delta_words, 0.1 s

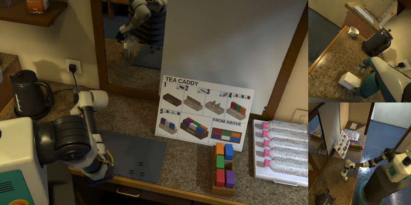R -303 1118 1036, 0 100 0, -90 0 43, 52, tips 15 13 124, 24 80 126, 6 80 125, -10 40 66, -22 39 60. Base. Camera 1230, 2 68 73, 100 -3 0

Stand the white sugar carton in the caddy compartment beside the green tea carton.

R down 19 tipaway 0 open 1t500499500i500500500m500500500r500500500l500500500 B500500500
